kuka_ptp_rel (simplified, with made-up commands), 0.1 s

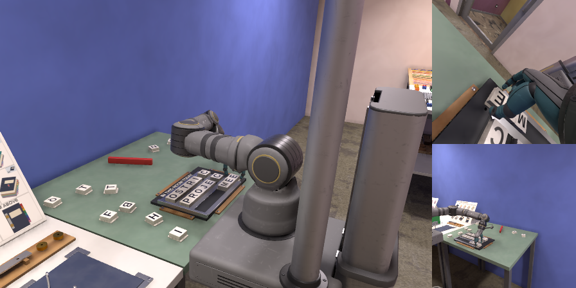R joints 4 91 -82 75 53 90 104, 306 -359 34, 0 0 -100, -100 -1 0, 31, tips 13 9 104, 13 69 105, 5 37 62. Torso joints 555. Base. Camera -136 708 587, 41 -84 -35, -89 -45 3

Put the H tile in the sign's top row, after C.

PTP_REL {A1 -4.21, A2 -0.86, A3 -0.20, A4 4.13, A5 -0.57, A6 -1.62, A7 -2.44}
GRIP(31.2)
